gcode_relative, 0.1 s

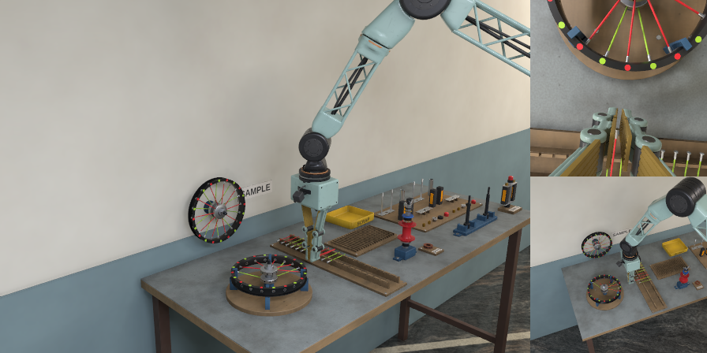R 845 -147 72, 0 -4 -100, 73 -68 3, 5. Base. Camera 802 1319 733, 12 -95 -28, -99 -12 0

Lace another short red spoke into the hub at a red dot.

G91 G1 X28.3 Y-5.9 Z2.6 A-0.4 B-1.0 C-2.2 S0.0
